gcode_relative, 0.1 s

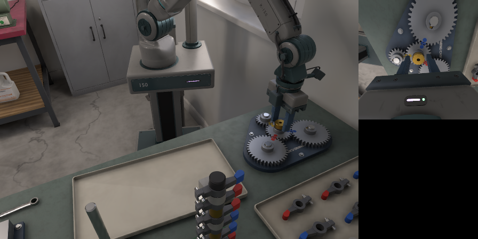R 500 364 62, 1 0 -100, 95 30 1, 43. Camera 1106 62 584, -78 0 -62, 5 100 -6

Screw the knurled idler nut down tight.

G91 G1 X-0.3 Y0.4 Z0.7 A-0.1 B-0.1 C12.7 S43.1
